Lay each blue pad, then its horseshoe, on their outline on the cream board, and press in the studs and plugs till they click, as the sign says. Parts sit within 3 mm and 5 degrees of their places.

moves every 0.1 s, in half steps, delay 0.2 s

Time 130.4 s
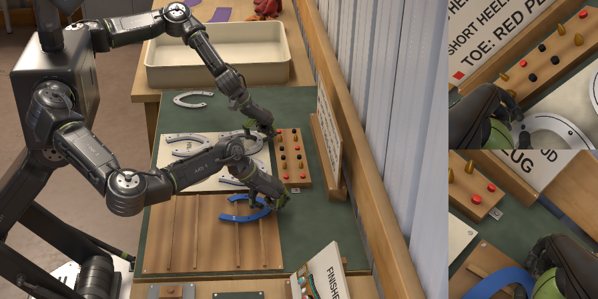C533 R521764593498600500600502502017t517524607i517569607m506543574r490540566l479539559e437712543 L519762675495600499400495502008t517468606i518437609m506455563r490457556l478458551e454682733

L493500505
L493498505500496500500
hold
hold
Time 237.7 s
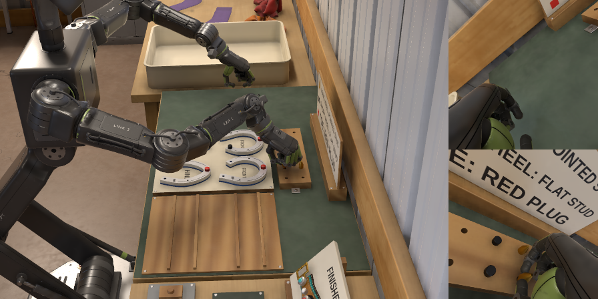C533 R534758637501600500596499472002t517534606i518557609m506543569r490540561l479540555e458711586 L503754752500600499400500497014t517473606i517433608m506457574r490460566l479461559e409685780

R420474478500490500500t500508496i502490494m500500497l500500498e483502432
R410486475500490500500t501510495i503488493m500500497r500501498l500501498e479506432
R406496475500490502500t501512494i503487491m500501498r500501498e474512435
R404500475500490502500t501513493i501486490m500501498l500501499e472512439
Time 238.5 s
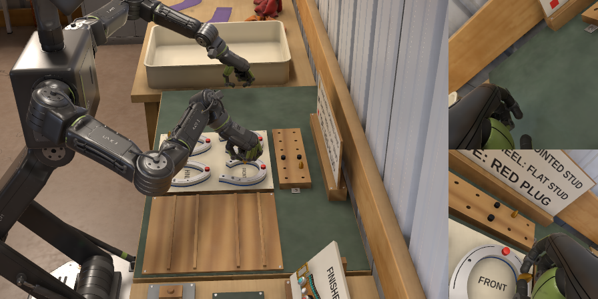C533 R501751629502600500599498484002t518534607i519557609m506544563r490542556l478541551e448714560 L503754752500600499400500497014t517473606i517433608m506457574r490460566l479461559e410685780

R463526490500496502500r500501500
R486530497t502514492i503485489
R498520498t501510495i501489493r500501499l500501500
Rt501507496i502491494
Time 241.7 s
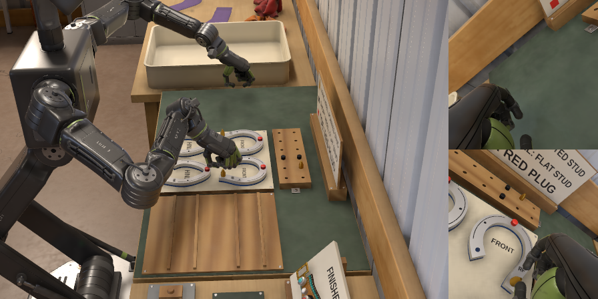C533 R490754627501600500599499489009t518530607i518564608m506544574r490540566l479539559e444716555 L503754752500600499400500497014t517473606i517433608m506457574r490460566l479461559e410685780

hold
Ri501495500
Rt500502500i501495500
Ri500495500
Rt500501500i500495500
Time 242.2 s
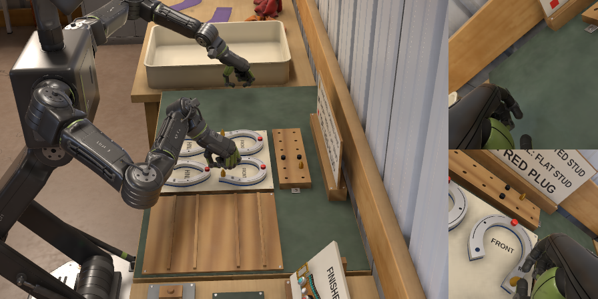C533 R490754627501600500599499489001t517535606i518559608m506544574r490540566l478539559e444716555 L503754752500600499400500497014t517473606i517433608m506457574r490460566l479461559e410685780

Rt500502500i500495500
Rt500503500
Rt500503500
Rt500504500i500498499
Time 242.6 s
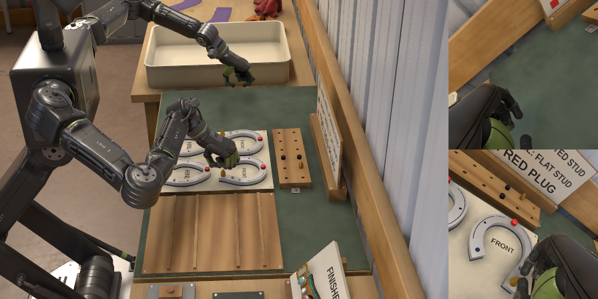C533 R490755627501600500599500489000t517537606i519553608m506544574r490540566l478539559e444716555 L503754752500600499400500497014t517473606i517433608m506457574r490460566l479461559e410685780

R498500498t500504500
R498506496t500504500
R499514492t501502498i501497498m500500499r500500499l500500499
R499518494i501496498m500500497r500500497l500500497
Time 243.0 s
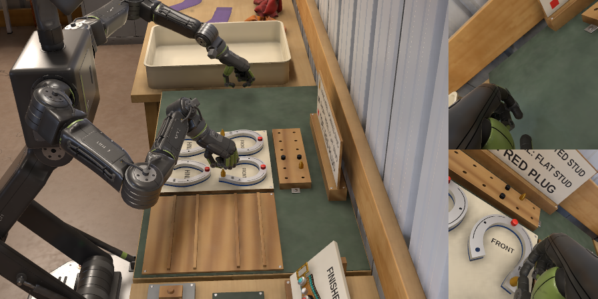C533 R490755627501600500599499489000t517540607i519552608m506544574r490540566l478539559e444717555 L503754752500600499400500497014t517473606i517433608m506457574r490460566l479461559e410685780

R498526496t501505496i501492496
R496532496t502516491i503484490m500500497r500500497l501501497
R494536495t504525483i505478482m500500497r500500497l501501498
Rt505526482i506477482m500500497l501501498
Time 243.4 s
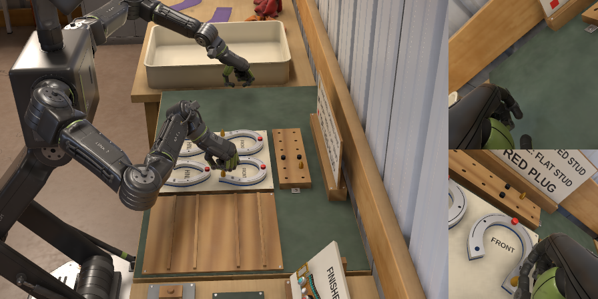C533 R490757626502600501599498489000t517539604i520551606m506544571r490540563l478539557e443718554 L502753752500600499400500497014t517473606i517433608m506457574r490460566l479461559e410685780

R497532494t505526483i505477483m500500497r500500497l500501498
R497518494m500500497l500500498
R497506494m500500497r500501497l500500498
R499504494t505525482m500500497l500501498
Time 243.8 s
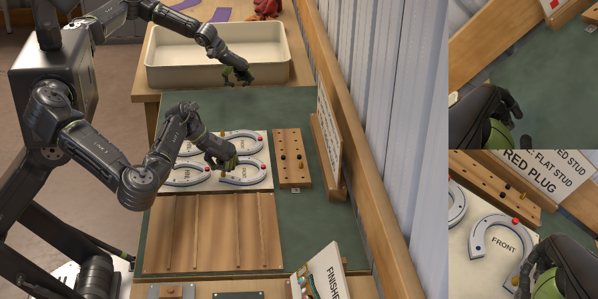C533 R490757626502600501599498489000t517540604i520550605m507544568r490540560l479541554e443718554 L502753752500600499400500497014t517473606i517433608m506457574r490460566l479461559e410685780

Rt505525481i505477481m500500497r500501498l500501498
Rt505526480m500501498r500501498
R496508496
Ri505478480
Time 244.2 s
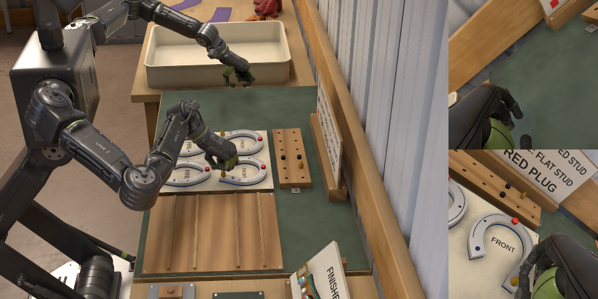C533 R490756626501600501599499489000t517541605i520550607m507544564r490541557l478542552e443717555 L503754752500600499400500497014t517473606i517433608m506457574r490460566l479461559e410685780

R496504496t503518487i503486487m500500502r500500502l500499501
R496502496t501501497i500503497m500499507r500499506l500499503
R496498496t500487502i498516501m500500508l501497506
R500492498t500484503i498518502m500500506l501498507
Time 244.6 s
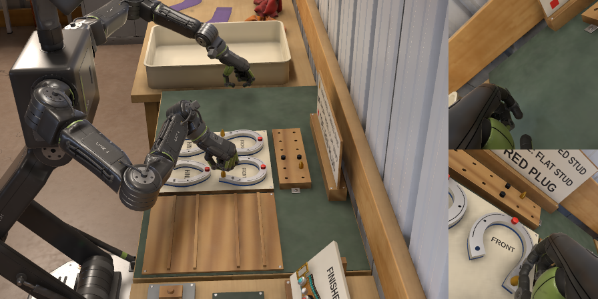C533 R490756626501600500599499489000t517541605i520551606m507544566r490541559l478541552e443717555 L503754752500600499400500497014t517473606i517433608m506457574r490460566l479461559e410685780

R516482504m500501503r500500502
R535480507t500495500i499505501m500499503r500500502e519482516
R563484512500498500500r500500502
R587492517500496500500i500499500r500500502
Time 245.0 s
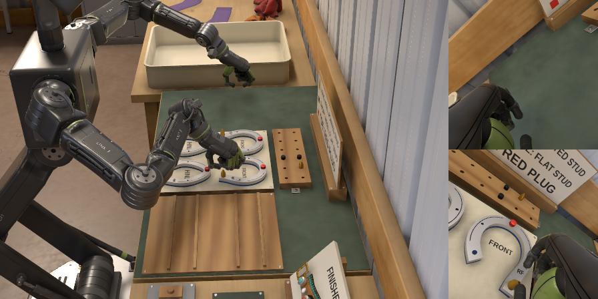C533 R494754627500600500599500489015t517526607i518568608m507544572r490541563l479539559e445716556 L503754752500600499400500497014t517473606i517433608m506457574r490460566l479461559e410685780

R601496520r500500502
R605496520500498498500
R605496520500496498500t500501500i500499500
R603496520e532478565
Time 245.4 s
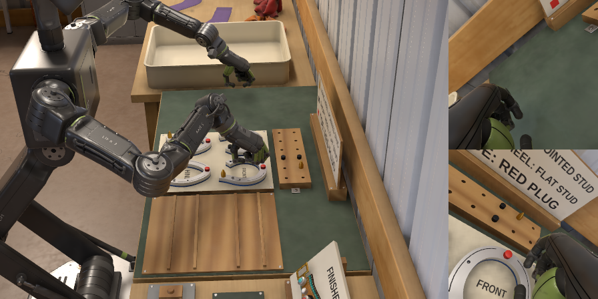C533 R515753631500600500600500491014t517526607i518567608m507543574r490541565l479539559e452713566 L503754752500600499400500497014t517473606i517433608m506457574r490460566l479461559e410685780

R603496518500498498500
R601498518500498498500
R585510516
R567520513500498496500
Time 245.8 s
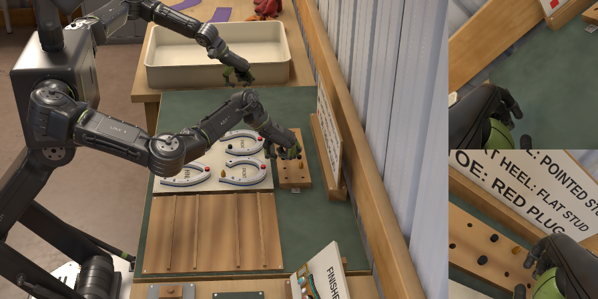C533 R537753636499600500600501493013t517527607i518567608m507543574r490541566l479539559e458708582 L503754752500600499400500497014t517473606i517433608m506457574r490460566l479461559e410685780

R536530506
R510536499
R498524496
R496506498
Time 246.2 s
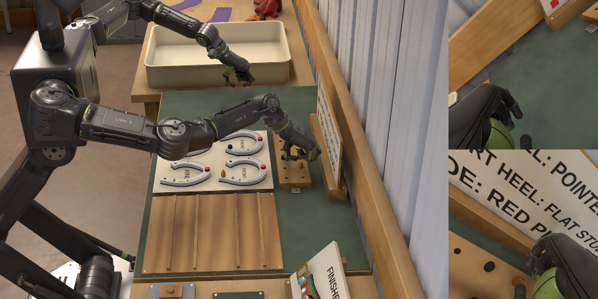C533 R547759638500600500600500494013t517527607i518567608m507543574r490541566l479539559e459709593 L503754752500600499400500497014t517473606i517433608m506457574r490460566l479461559e409685780

hold
hold
R498506498t500504500i500495500
R496510496
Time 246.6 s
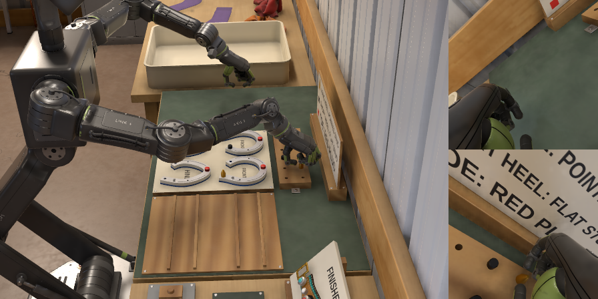C533 R547761638501600500600499494013t517527607i518567608m507543574r490541566l479539559e459709593 L503754752500600499400500497014t517473606i517433608m506457574r490460566l479461559e409685780

R496508496t500504500i500495500
R498500498500500500500i501495500
Rt500502500i501495500
Rt500502500i501494500
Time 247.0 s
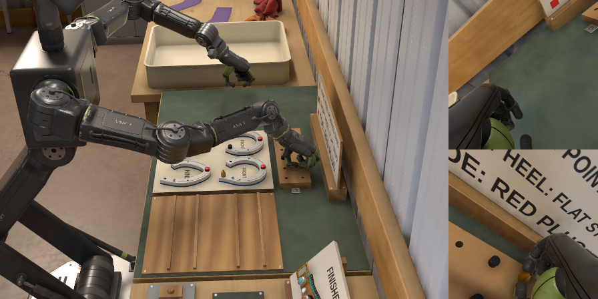C533 R547762638501600500600499494005t517532607i518561608m507543574r490541566l479539559e459710593 L503754752500600499400500497014t517473606i517433608m506457574r490460566l479461559e409685780

Ri500497500
Rt501503497i501496497m500500499r500500499l500500499
Rt501508495i501492494m500500497r500500497l500500498
Rt501512493i502489492l501500497
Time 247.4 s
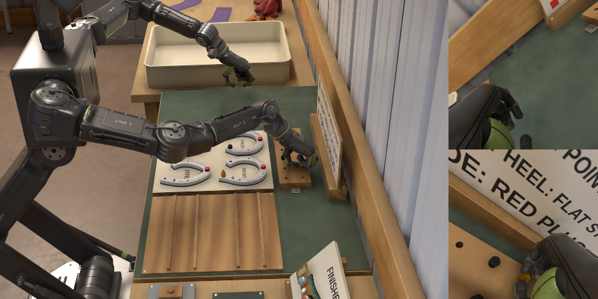C533 R547762638501600500600499494003t517532607i519557609m507543574r490541565l479539559e459710594 L503754752500600499400500497014t517473606i517433608m506457574r490460566l479461559e409685780

R496494498t501509495i502490494m500500497r500500497l501501497
R496486498t500505497i501493496m500500497r500500497
R496468498m500500497l501501498
R488454497500502500500m500500497r500500497l500500498
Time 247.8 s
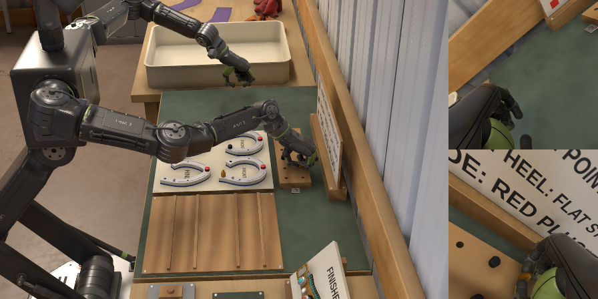C533 R547761638501600500600499494002t518533606i518558608m507543570r490541562l479540556e459710593 L503754752500600499400500497014t517473606i517433608m506457574r490460566l479461559e409685780

R461454492500506500500m500500497l500500498e500486458
R429462489500512500500m500500497r499501497l500500498
R407478487502516500500t500506497i502492495m500500497l500501498
R397490486502518502500t500508496i502490494m500501498r500501498
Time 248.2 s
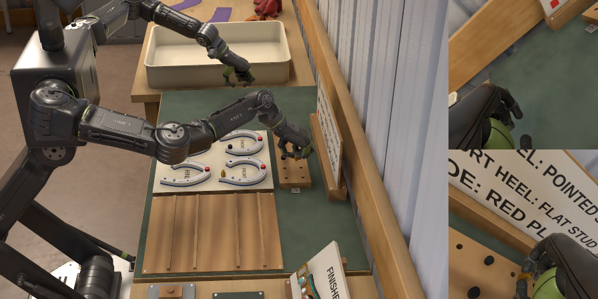C533 R539752637501600500599499489002t518533606i518558608m507543566r490541559l479540553e459708584 L503754752500600499400500497014t517473606i517433608m506457574r490460566l479461559e409684780

R393496485500518502500t501510495i503489493m500501498r500501498l500501499
R391498485500520502500t501511494i503487492l500501499e482516458
R391500485500520502500t502513493i502486491m500501499r500501499e483514464
R393500485500518502500t502514492i501485490e483518472
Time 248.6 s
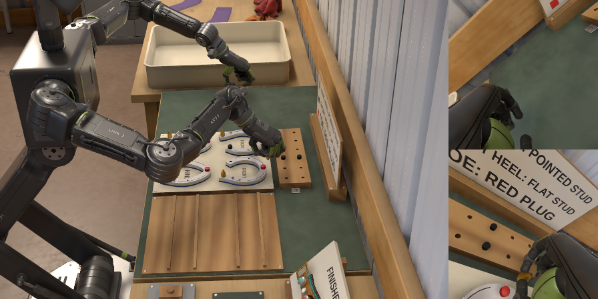C533 R516751634501600500597499476002t517534606i521557608m507544563r490542556l478541551e454712572 L503754752500600499400500497014t517473606i517433608m506457574r490460566l479461559e410685780

R393502485500518502500e482522476
R391500485500520502500e485522485
R391502487500520502500e491510489
R393500487502518502500e501482488
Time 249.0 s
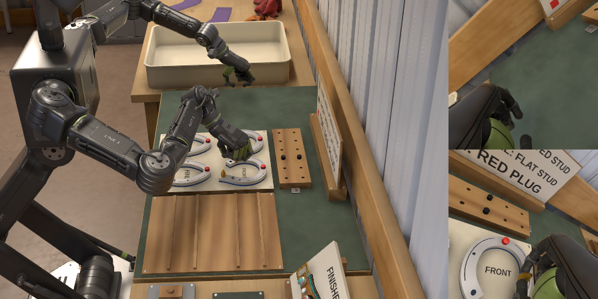C533 R493751631502600500593499462003t518534606i518558608m507545563r490543556l478542551e450716566 L503754752500600499400500497014t517473606i517433608m506457574r490460566l479461559e410685780

R393500487502518502500e519436490
R391500487500520504500e532406501
R393500485500520504500e532402519
R395500486500518502500e529416537
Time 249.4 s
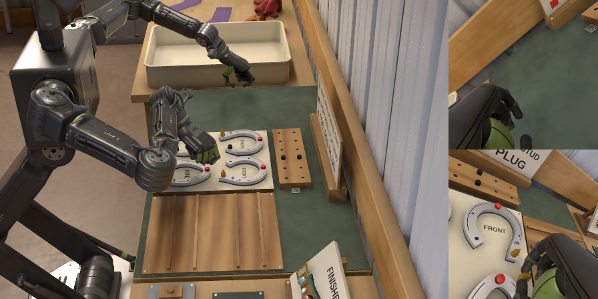C533 R470751628502600501586499450003t518534606i518558608m507545563r490543556l478542551e453705565 L503754752500600499400500497014t517473606i517433608m506457574r490460566l479461559e410685780

R401504486500518502500e528430547
R415510486500516504500e519456552
R447524491500510504500e514472538
R480532496e507482527
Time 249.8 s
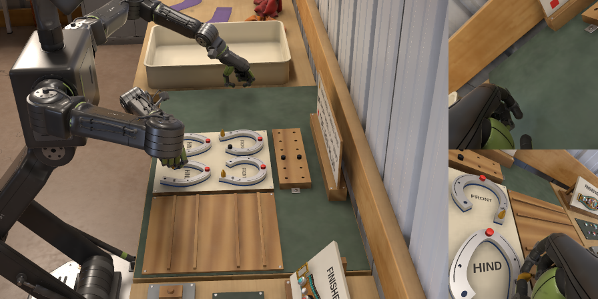C533 R450753625501600500579499439003t518534606i518558608m507545563r490543556l478542551e459691573 L503754752500600499400500497014t517473606i517433608m506457574r490460566l479461559e410685780

R496524498t501513493i503486491e503494512
Rt501514492i503485490
Rt501513493
Rt501508495i502490493m500500499r499501499l500501499
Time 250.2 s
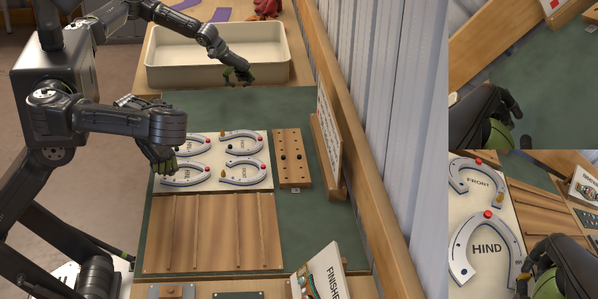C533 R448757625500600500578500438003t517534606i518558608m507545563r490543556l478542551e460689576 L503753752500600499400500497014t517473606i517433608m506457574r490460566l479461559e410684780

R498500498t501505497i501493495
R498502496e500494504
R499506494e503486506
R498506496m500500501e501486508
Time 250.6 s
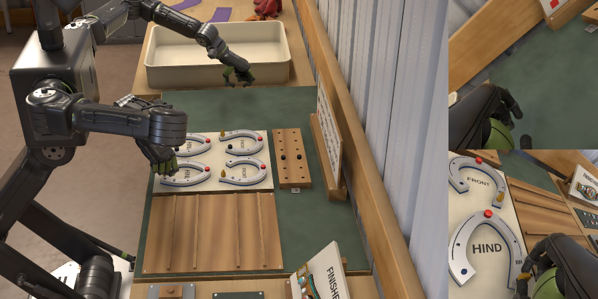C533 R448758625500600500578500438003t518534606i518558608m507545562r490543555l478543550e460689576 L503754752500600499400500497014t517473606i517433608m506457574r490460566l479461559e410684780

R500504498e501486510
R498506498
R498506498
Ri502491495r500500501l500499501
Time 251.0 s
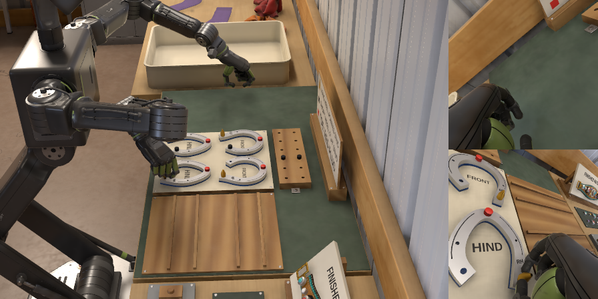C533 R448759625500600500578500438003t518534606i519558608m507545563r490543555l478543550e460686578 L503754752500600499400500497014t517473606i517433608m506457574r490460566l479461559e410684780

R498504498t501507497i502490495
Rt501509496i502488494
Rt501511495i501487493l501500500
Rt502513493i502485491
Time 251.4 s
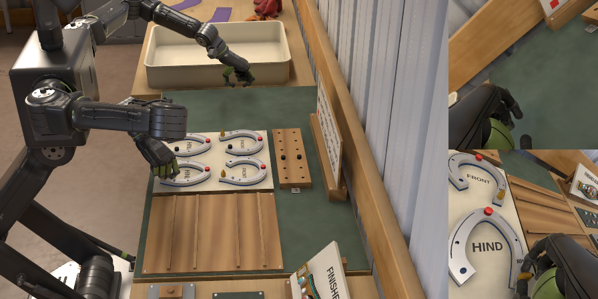C533 R448760624501600500578500438003t517534606i520558607m507545563r490543556l477542551e460686578 L503754752500600499400500497014t517473606i517433608m506457574r490460566l479461559e410684780

R498498500t502514492i499485490
R496494498t504516492i498484490
R496492498496500500500t504514492i502484490r500500499
R496494496494500501500t503510495i502488493m500500499
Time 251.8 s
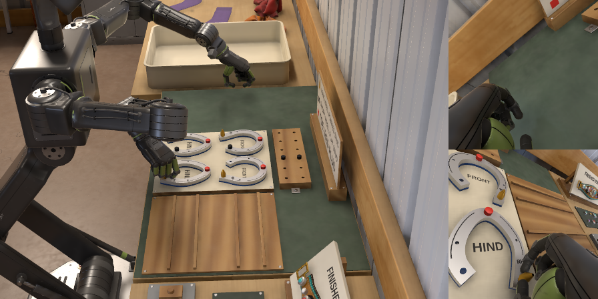C533 R448759625500600500578500438002t517534607i519557608m507545563r490543556l478542551e460686578 L503754752500600499400500497014t517473606i517433608m506457574r490460566l479461559e410684780

R498500498t501507496i502491495
R498504498
R498506498
R498506498m500500501
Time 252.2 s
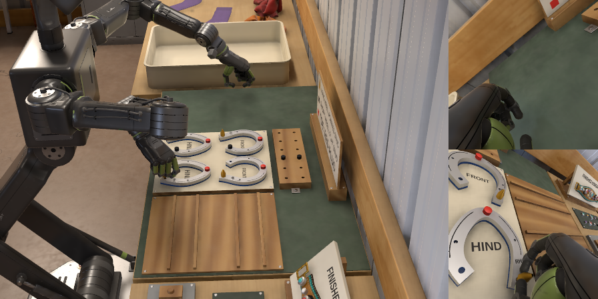C533 R447759624499600497578499438003t518533607i520557609m507545562r490543556l478542551e460686579 L503754752500600499400500497014t517473606i517433608m506457574r490460566l479461559e410684780

R498504498
hold
hold
R498502500t501506497i501493496
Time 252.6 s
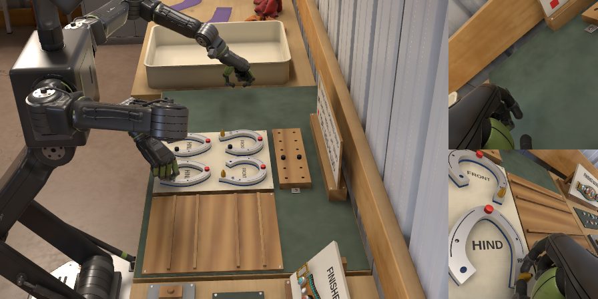C533 R447760624499600498578499438003t518533607i519557609m507545563r490543556l478542551e460687579 L503754752500600499400500497014t517473606i517433608m506457574r490460566l479461559e410684780

R498504502t500502499i500498499
Rt500499500i500501500
Rt500496500i500503500
R500498498t500494500i500505500
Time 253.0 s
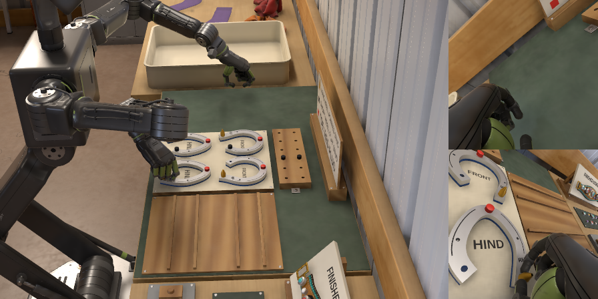C533 R447761625499600497578499438003t518533607i519558609m507545563r490543556l478542551e461688580 L503754752500600499400500497014t517473606i517433608m506457574r490460566l479461559e410684780

R500494498
R498486498t499500500i499504500m500499504r500498504l500499503
R496478498t500502500i499502499m500499506r500499504
R498472498t500502500i499501499m500500506r500498507l501498506e500462504
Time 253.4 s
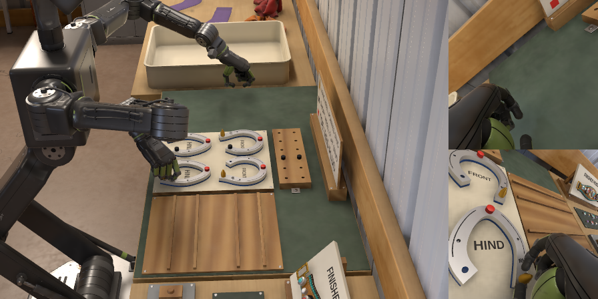C533 R448760625499600498578499438011t518528607i519563609m507545564r490542556l478541551e460687579 L503754752500600499400500497014t517473606i517433608m506457574r490460566l479461559e410684780

R498472500m500500506r500500504l500499503e501450508
R498480500m499499505r500500503l500500503e499466508
R498492498m499499504r500500502l500500502
Rm500500502r500500502
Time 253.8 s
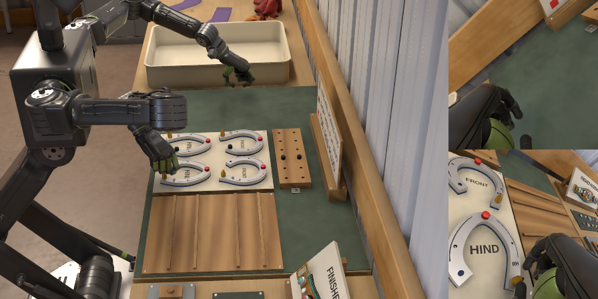C533 R447755625500600498579499438009t518530607i518564608m506544572r490541563l478540557e460679580 L503754752500600499400500497014t517473606i517433608m506457574r490460566l479461559e410684780

Rr500500502
Rt500505500i500495500m500500501r500499502l501499502
hold
Ri500495500
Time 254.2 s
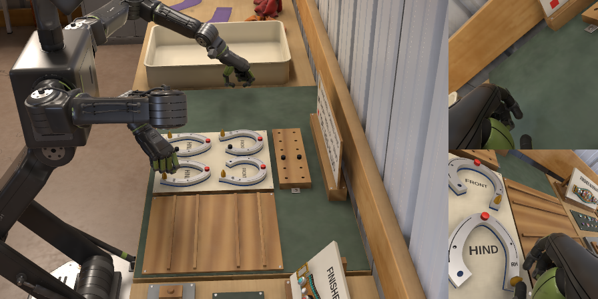C533 R447755624499600497578499438007t518531607i518563608m506544574r490541565l478539559e460679580 L503754752500600499400500497014t517473606i517433608m506457574r490460566l479461559e410685780

Ri501495500
Rt500501500i501495500
Rt500502500i501495500
Rt499503500i500495500
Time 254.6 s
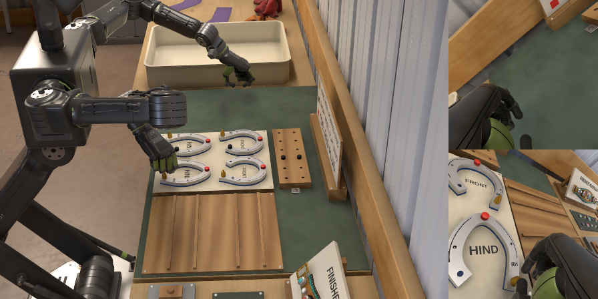C533 R447755624499600497578499438000t518535607i519556608m506543574r490540566l479539560e460679580 L503754752500600499400500497014t517473606i517433608m506457574r490460566l479461559e410685780

Rt500503500
Rt500503500
Rt500504499i500498499
Rt500505499
R497504494t501502498i501496498
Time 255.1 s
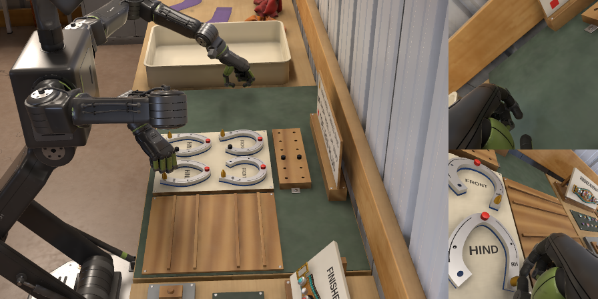C533 R447755624499600497578499438000t518539607i519552608m506543574r490540566l479539560e460679580 L503754752500600499400500497014t517473606i517433608m506457574r490460566l479461559e410685780

R495512489t501505497i501493496m500500497r500500497l501500497
R495518491t501501499i501496498
R496524496t500506497i501494497m500500497r500500497
R496532496t502516491i503485490m500500497r500500497l500501498
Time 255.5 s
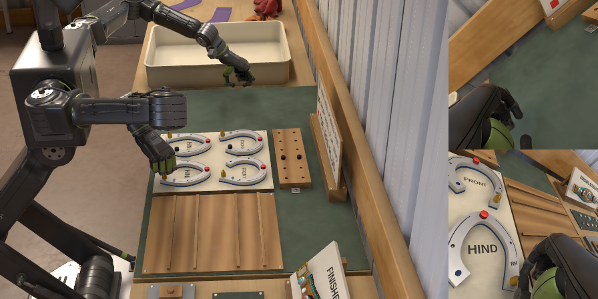C533 R447756624500600498578498438000t518540605i519551606m506543572r490540564l479539558e460680580 L503754752500600499400500497014t517473606i517433608m506457574r490460566l479461559e410684780

R496534496t504525484i505478483m500500497l500500498
R497534494t504526484i505477484m500500497r500500497l501501498
R497530494m500500497r500500497l501501498
R497518494t504525485m500500497l500501498
